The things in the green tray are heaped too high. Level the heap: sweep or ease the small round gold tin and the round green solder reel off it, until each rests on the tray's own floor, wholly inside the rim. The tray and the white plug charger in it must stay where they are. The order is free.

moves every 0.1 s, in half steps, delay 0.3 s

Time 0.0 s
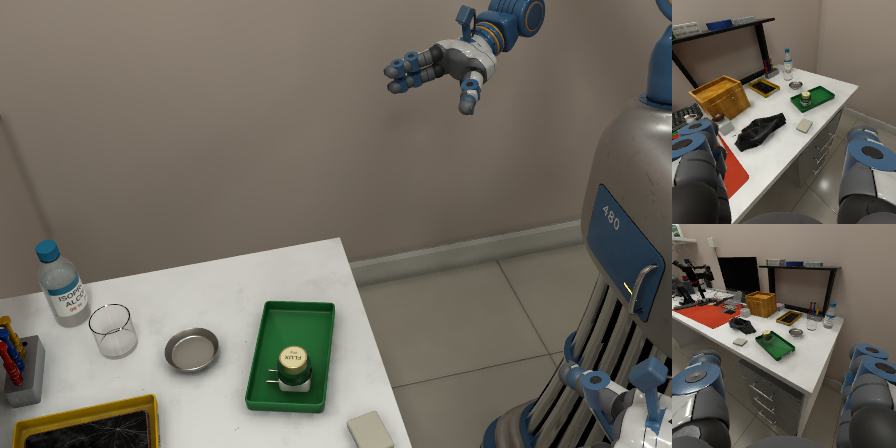C541 R531648497431521431430506571115t500428616i515570617m485570617e577561547 L545650349419536546551507586114t500572616i515429617m485429617e622565348

hold
R500504500 L500504500
R500514500e500516500 L500514500e500516500
R500528500e502530498 L500528500e502530502
R502542500e500542500 L502540500e500542500
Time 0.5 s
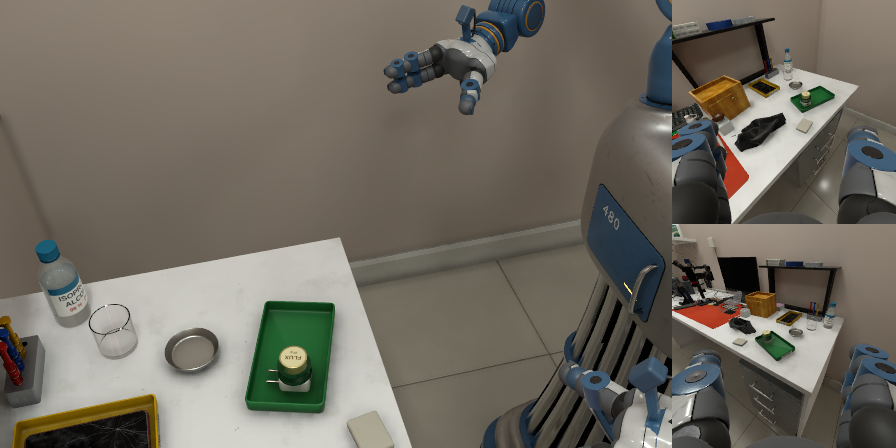C541 R531649497431521431430506571115t500428616i515570617m485570617e576561548 L545650349419536546551507586114t500572616i515429617m485429617e622565348

R502550500e494550503 L502550500e498548496
R500548500e494550503 L500550500e497548496
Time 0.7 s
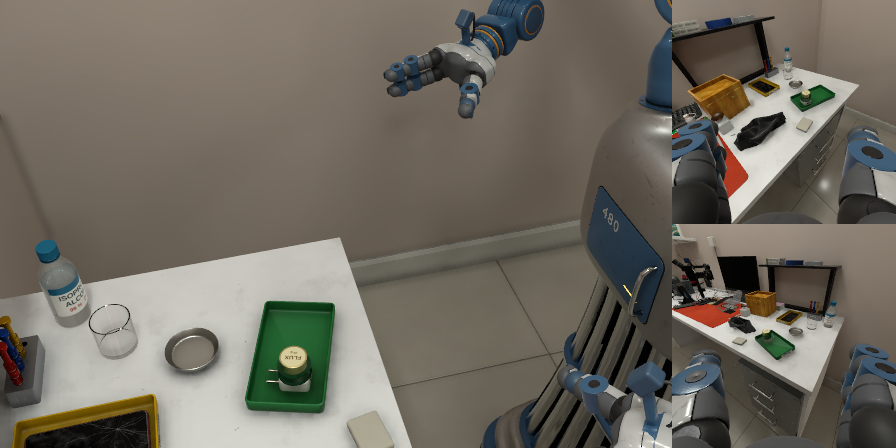C541 R531653497431521431430506571115t500428616i515570617m485570617e576565547 L545655349419536546551507586114t500572616i515429617m485429617e622568348

R500542500e498542502 L500542500e498542500
R500538500e500538500 L500536500e500538500
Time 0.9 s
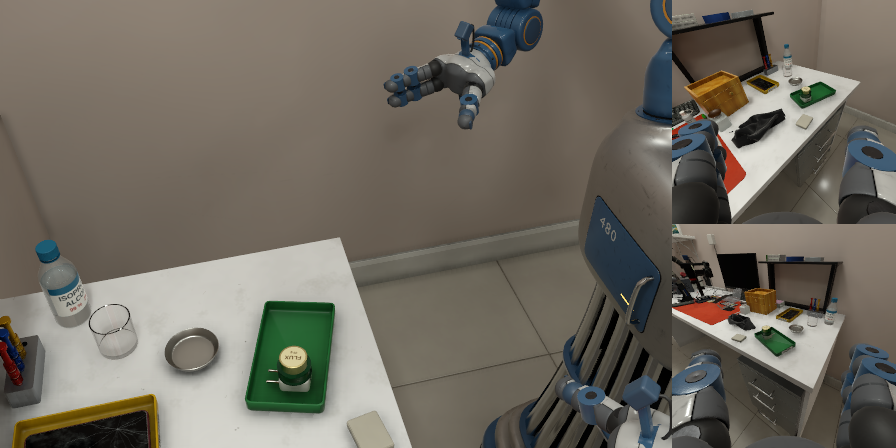C541 R531658497431521431430506571115t500428616i515570617m485570617e576570548 L545659349419536546551507586114t500572616i515429617m485429617e621574348

R502536500e500538500 L500536500e502538500
R500536500e502536498 L500536500e500538500
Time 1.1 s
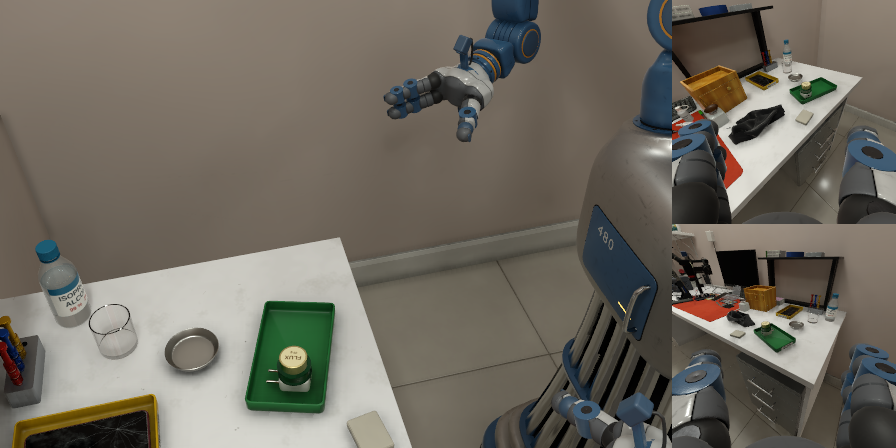C541 R531664497431521431430506571115t500428616i515570617m485570617e575575548 L545665349419536546551507586114t500572616i515429617m485429617e621579347

R500540500e500540500 L502540500e500540500
R500538500e500538500 L502538500e500538500
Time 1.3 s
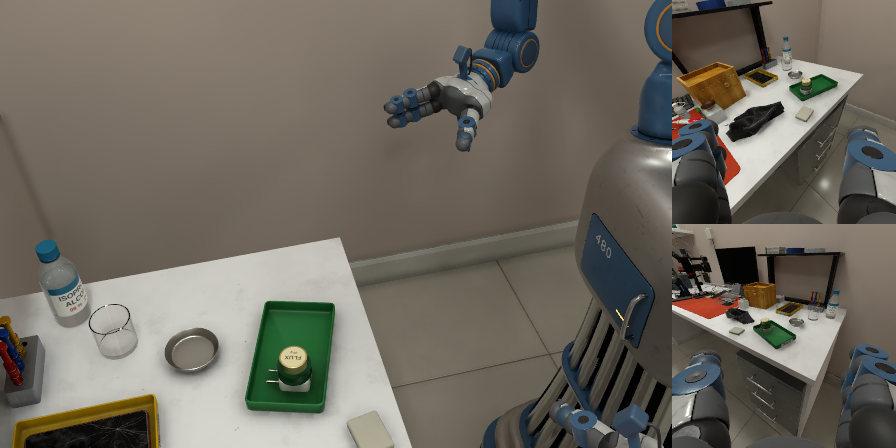C541 R531667497431521431430506571115t500428616i515570617m485570617e575580548 L545668349419535546551507586114t500572616i515429617m485429617e621583347

R502536500e502536500 L500536500e500538500
R502532500e504532498 L500532500e502534502
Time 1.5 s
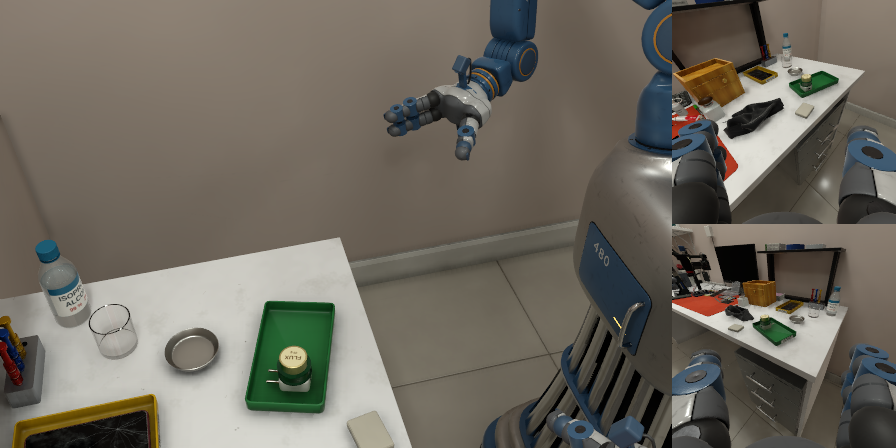C541 R531671497431521431430506571115t500428616i515570617m485570617e575584548 L545673349419536546551507586114t500572616i515429617m485429617e621587347

R500522500e509522495 L500522500e503526506
R500508500
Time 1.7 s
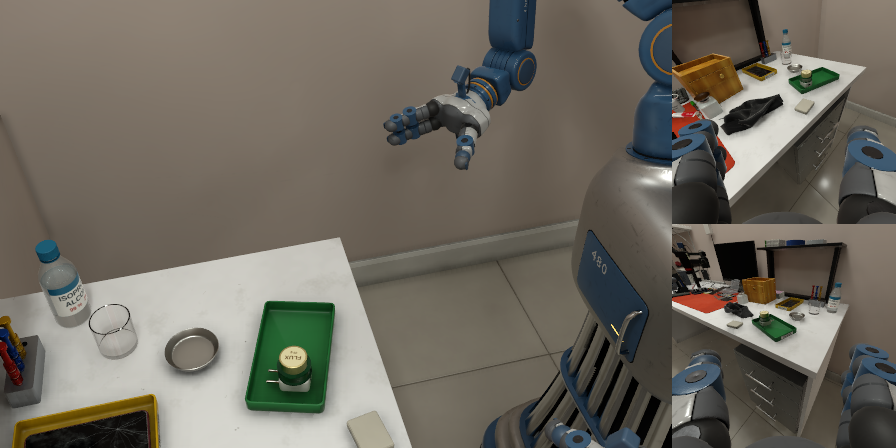C541 R531676497431521431430506571115t500428616i515570617m485570617e575588548 L545678349419535546551507586114t500572616i515429617m485429617e621591347

hold
hold
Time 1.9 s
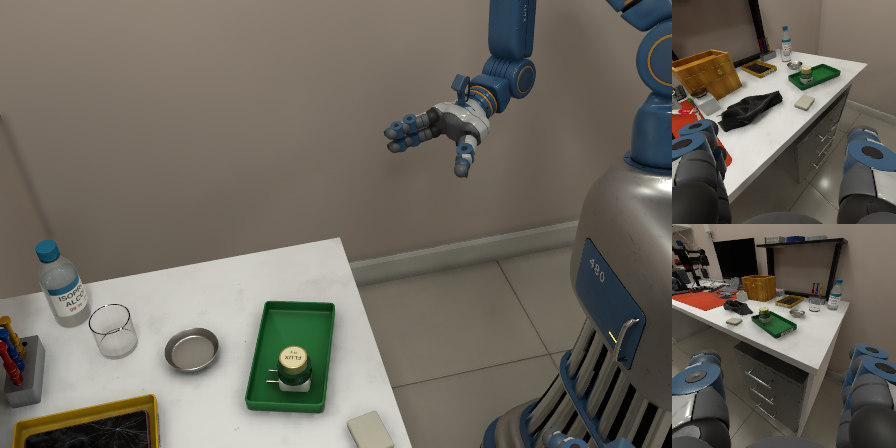C541 R531678497431521431430506571115t500428616i515570617m485570617e576591548 L545680349419536546551507586114t500572616i515429617m485429617e622595348

hold
hold
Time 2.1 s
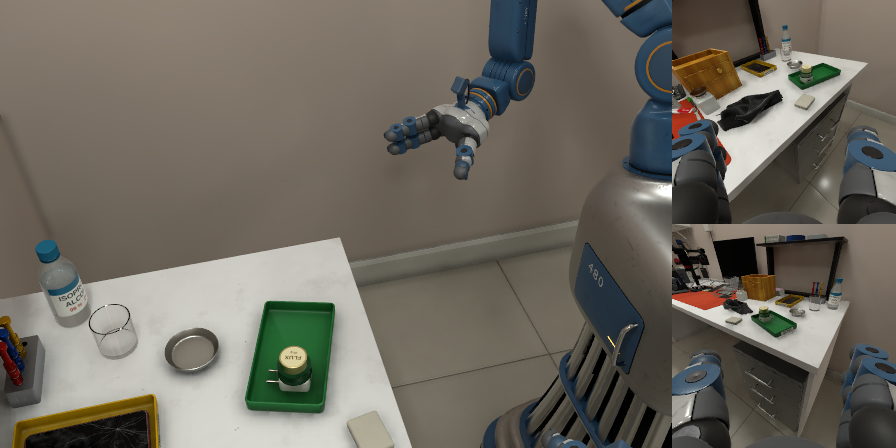C541 R531678497431521431430506571115t500428616i515570617m485570617e577591547 L545679349419535546551507586114t500572616i515429617m485429617e622595348

R494492479491492491500
R485484458482486482500
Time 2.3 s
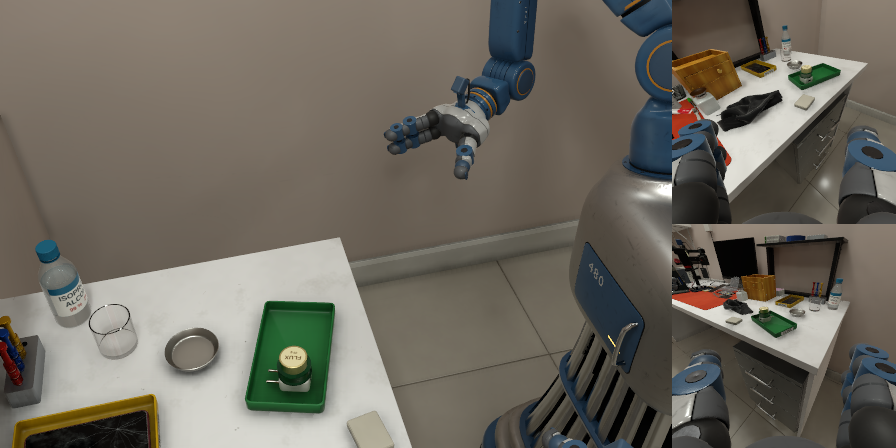C541 R531678497431521431430506571115t500428616i515570617m485570617e576591547 L545680349419536546551507586114t500572616i515429617m485429617e622595348

R476478445479482477500
R473476438477478473500
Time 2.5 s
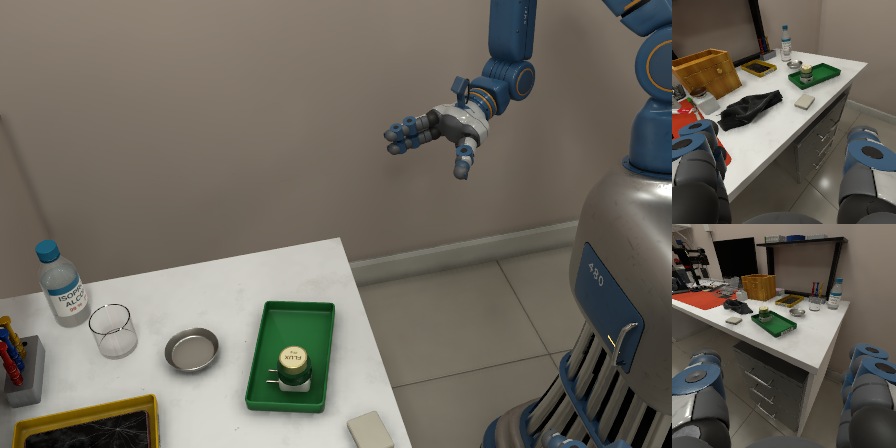C541 R531678496433521428429510569115t500428616i515570617m485570617e576591547 L545680349419536546551507586114t500572616i515429617m485429617e622595348

R470478434480478469500
R468480434482478468500
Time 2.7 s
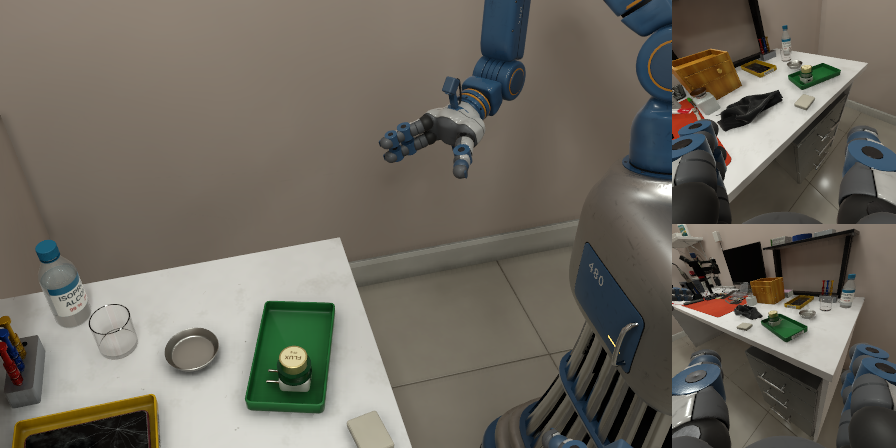C541 R528675490440520422426522563115t500428616i515570617m485570617e575589544 L545680349419536546551507586114t500572616i515429617m485429617e622595348

R466480433486480468500
R464482431490480469500
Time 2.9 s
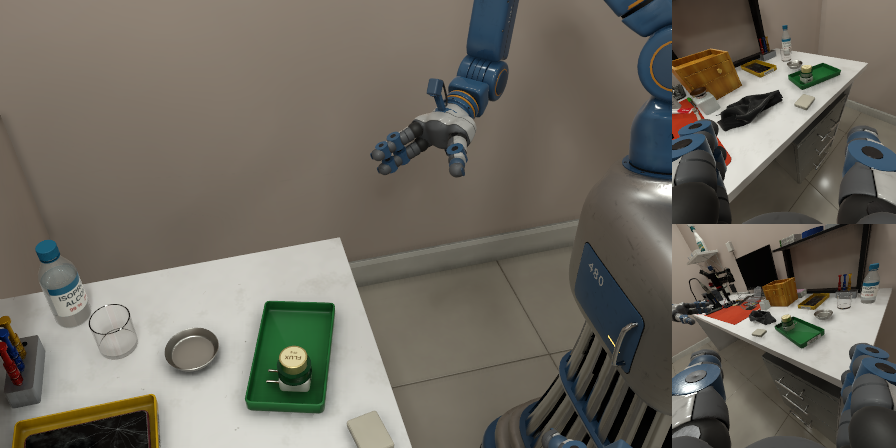C541 R525673482450520416424535554115t500428616i515570617m485570617e573589541 L545680349419536546551507586114t500572616i515429617m485429617e622595348

R462484431492482467500
R458486428494486465500
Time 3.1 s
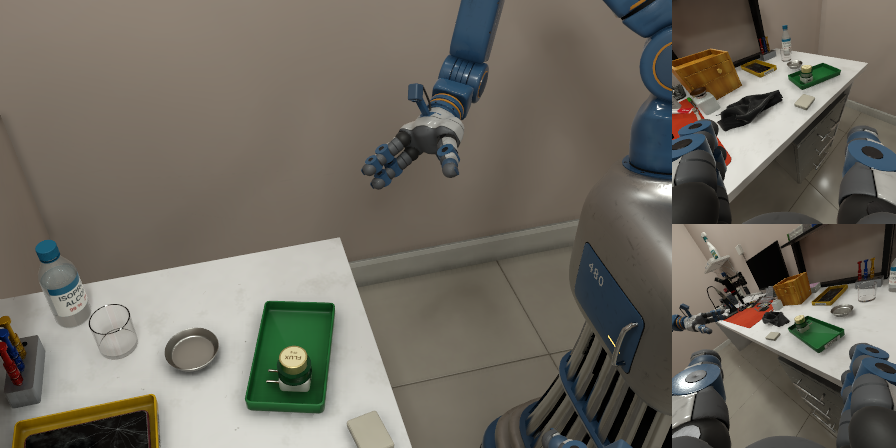C541 R520670473461521410425550544115t500428616i515570617m485570617e571589538 L545680349419536546551507586114t500572616i515429617m485429617e622595348

R457486426498488468500
R457488422500490468500
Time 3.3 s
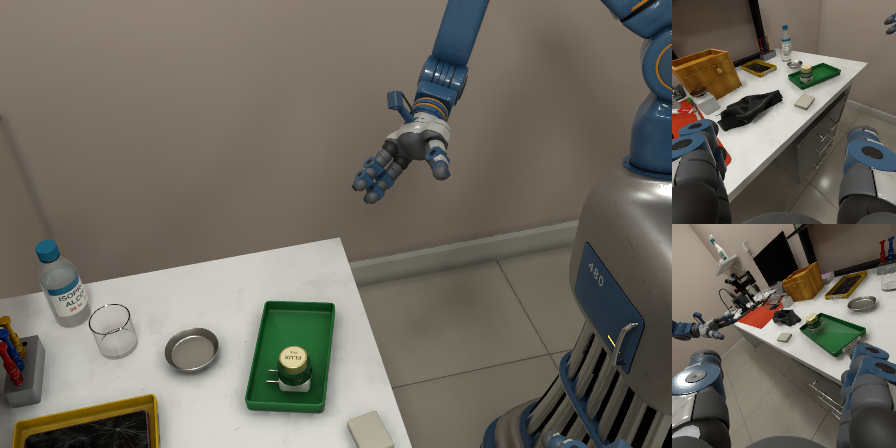C541 R516669467469522408428558538115t500428616i515570617m485570617e567589534 L545680349419536546551507586114t500572616i515429617m485429617e622595348

R457490420502494468500
R455494420504496468500
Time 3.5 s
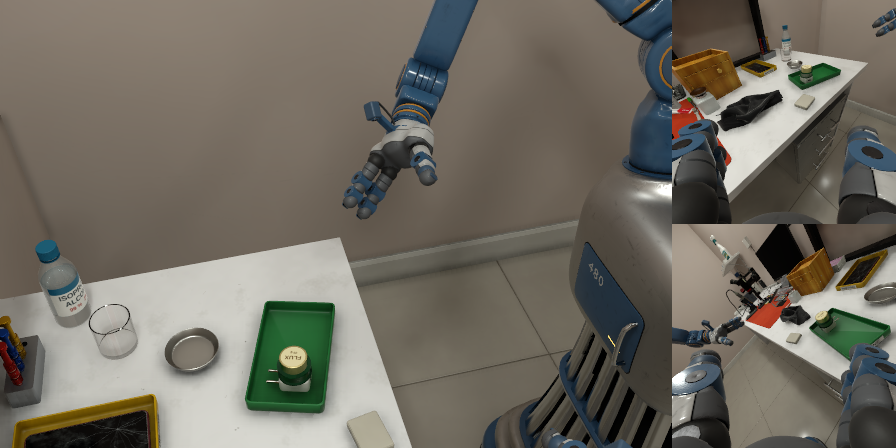C541 R511668459476525406434567534115t500428616i515570617m485570617e564591529 L545680349419536546551507586114t500572616i515429617m485429617e622595348

R454496418506498468500
R454498416506500468500
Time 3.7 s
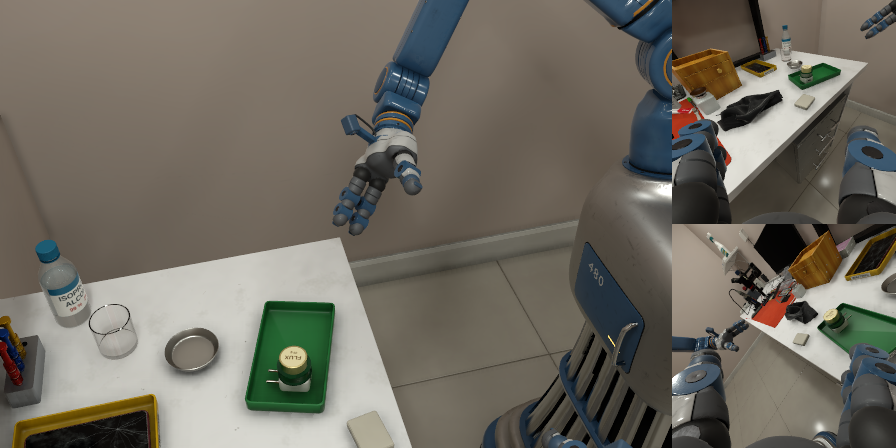C541 R505666447484529406444576533115t500428616i515570617m485570617e560592523 L545680349419536546551507586114t500572616i515429617m485429617e622595348

R454500416508504469500
R454502416508508471500
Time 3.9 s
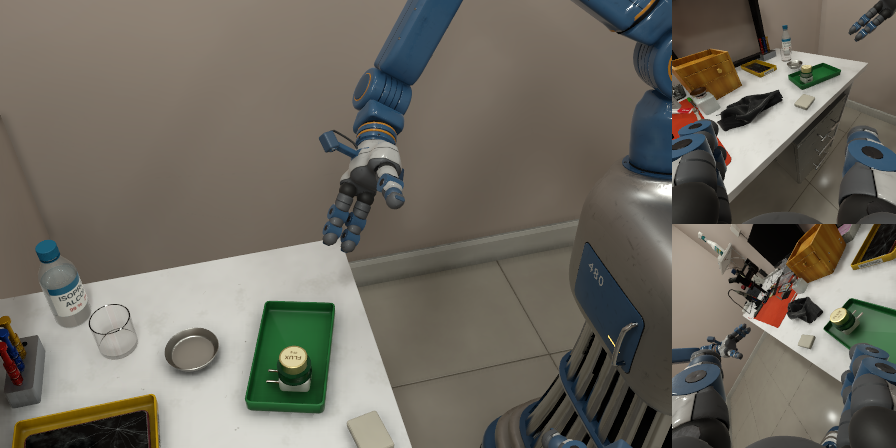C541 R501666440487532406451580534115t500428616i515570617m485570617e557594516 L545680349419536546551507586114t500572616i515429617m485429617e622595348

R452506414507512473500
R452510414509514473500
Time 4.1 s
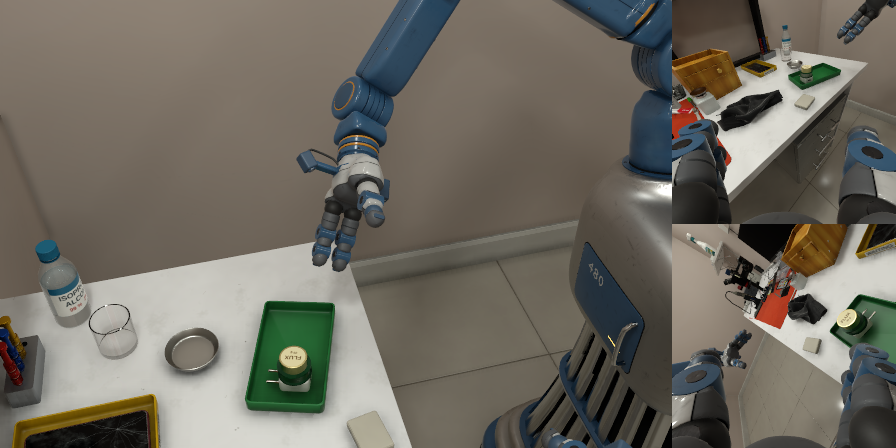C541 R496666431491536407461585536115t500428616i515570617m485570617e553597508 L545680349419536546551507586114t500572616i515429617m485429617e622595348

R452514414507516473500
R452518416507520475500
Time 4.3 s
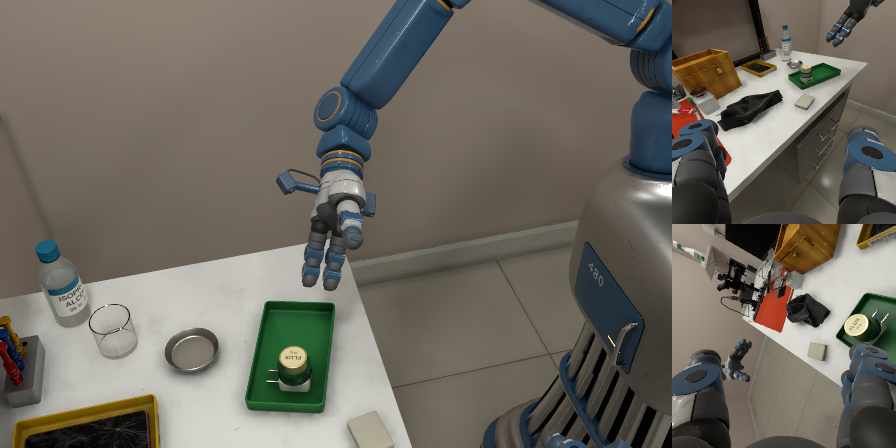C541 R489667419491540409475588541115t500428616i515570617m485570617e551600500 L545680349419536546551507586114t500572616i515429617m485429617e622595348

R453524420507524477500
R455528424505524478500
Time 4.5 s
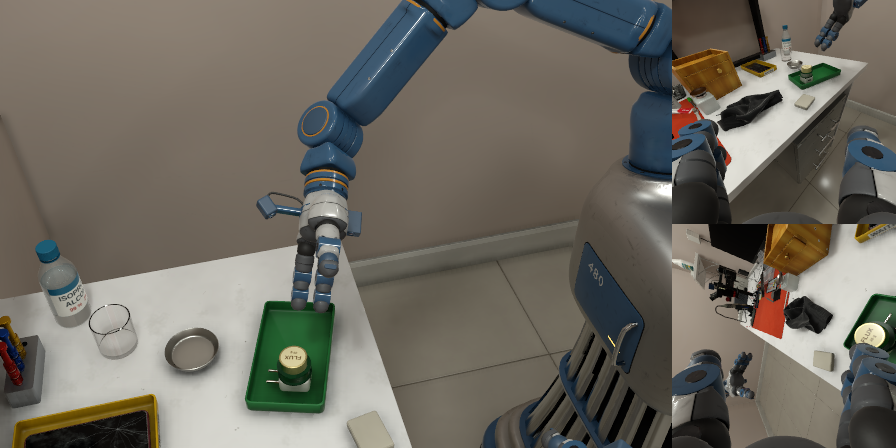C541 R484669409490544411487588545115t500428616i515570617m485570617e549605491 L545680349419536546551507586114t500572616i515429617m485429617e622595348

R461530441504522482500
R471526458502518486500
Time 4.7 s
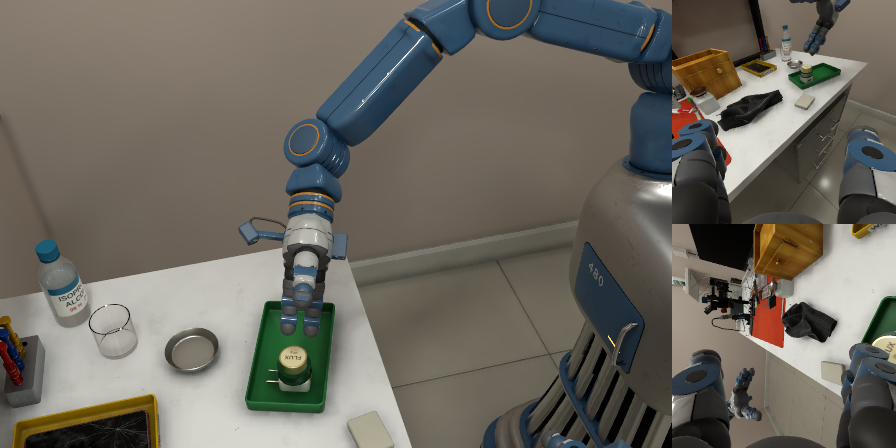C541 R480671402488547412495588548115t500428616i515570617m485570617e548611482 L545680349419536546551507586114t500572616i515429617m485429617e622595348

R484514480
R497506496500504500500
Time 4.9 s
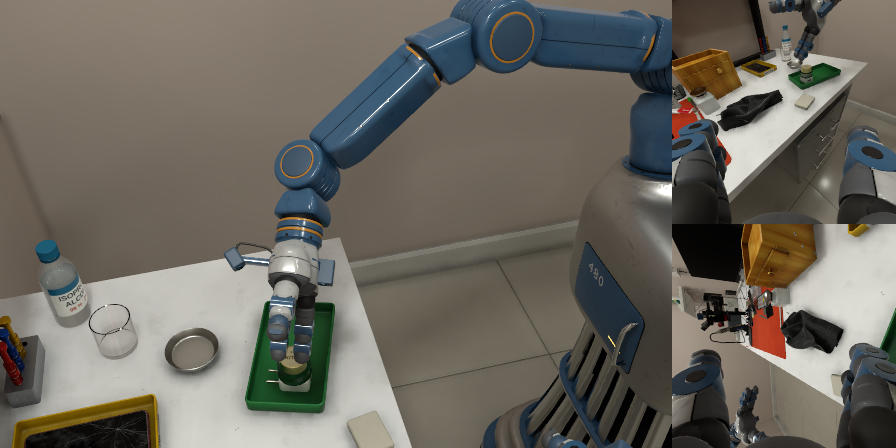C541 R475675394484550415508587549115t500428616i515570617m485570617e548618474 L545680349419536546551507586114t500572616i515429617m485429617e622595348

hold
hold
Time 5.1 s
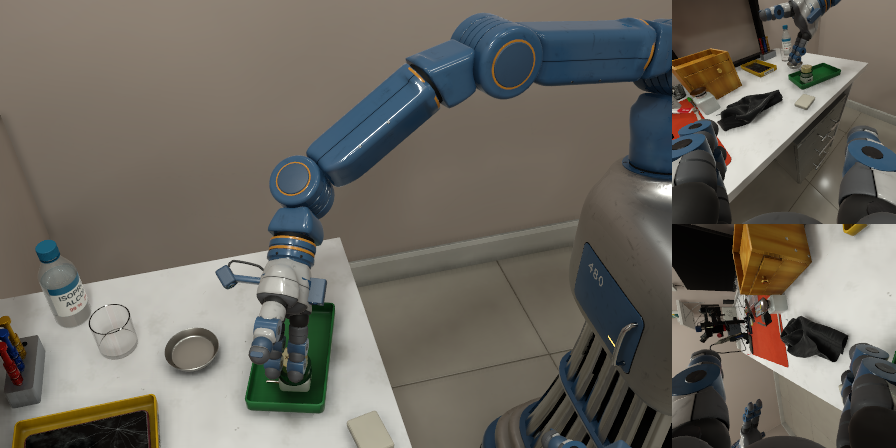C541 R474676392483550415510587549115t500428616i515570617m485570617e548622471 L545680349419536546551507586114t500572616i515429617m485429617e622595348

R500528498
R498554496
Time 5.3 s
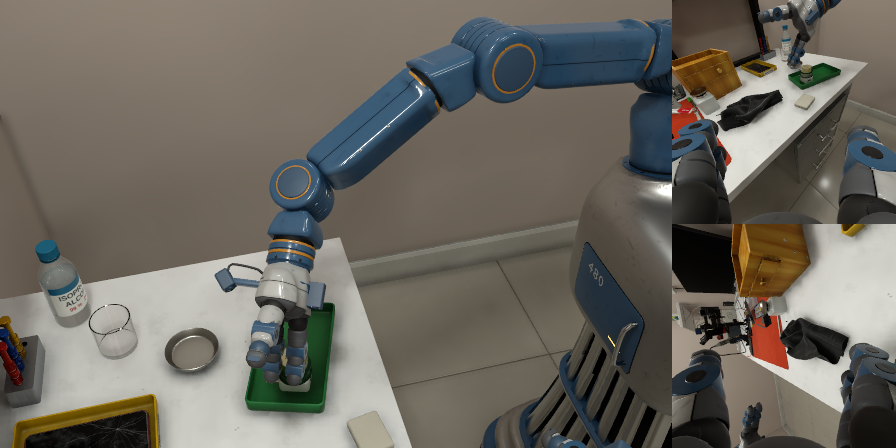C541 R474676392482550415510587549115t500428616i515570617m485570617e548622471 L545680349419536546551507586114t500572616i515429617m485429617e622595348

R498556498
R500540502
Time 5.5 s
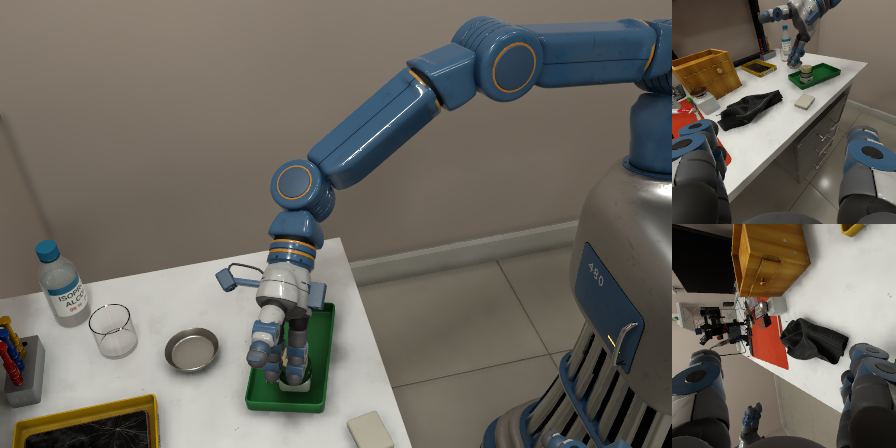C541 R474681392482550415510587549115t500428616i515570617m485570617e548623471 L545680349419535546551507586114t500572616i515429617m485429617e622595348

R503524506
R502510516
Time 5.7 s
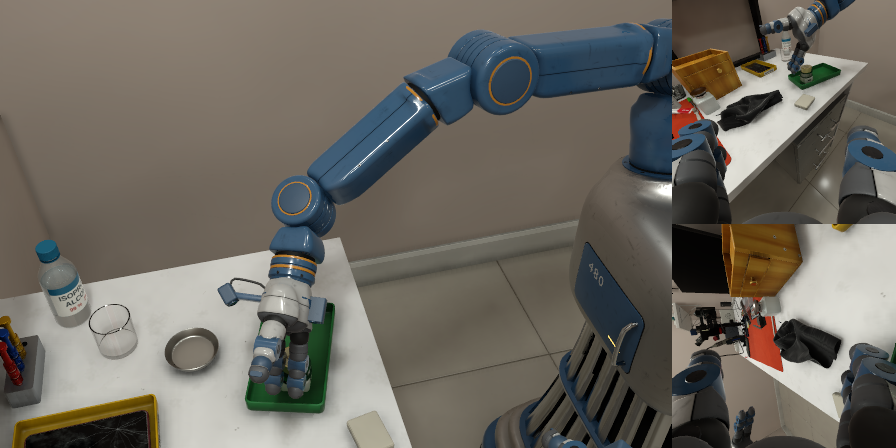C541 R473685392482550415510587549115t500428616i515570617m485570617e547628471 L544680349419536546551507586114t500572616i515429617m485429617e622595348

R506504547
R513500578
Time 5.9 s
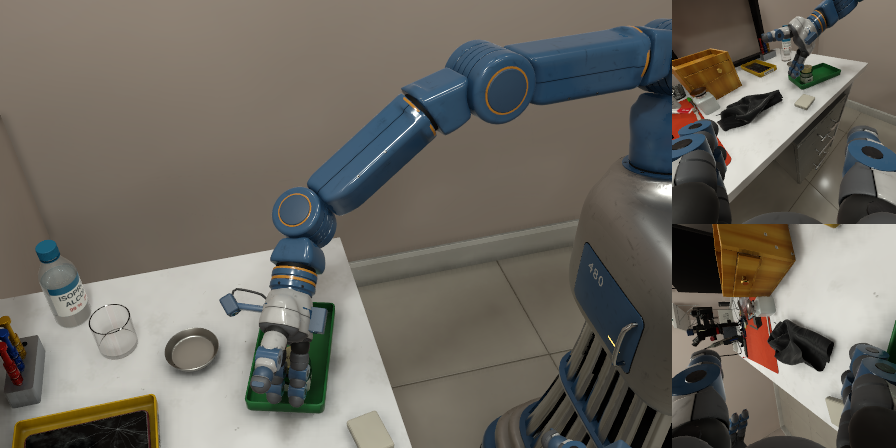C541 R474688392482550415510587549115t500428616i515570617m485570617e546630471 L545680349419536546551507586114t500572616i515429617m485429617e622595348

R517498593500500498500e494446564
R515494588e499452556
